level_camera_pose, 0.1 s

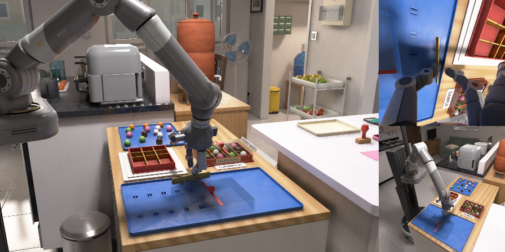R 7 474 1115, -13 94 30, -37 -33 87, 16, tips 0 -21 176, 30 125 157, 0 18 178, -30 125 157. Base. Camera 535, 0 29 96, 100 1 0
R502619529487594530463467587016t500500500i500500500m500500500r500500500 B500500500

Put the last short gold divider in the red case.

R502619529488595530463467587015
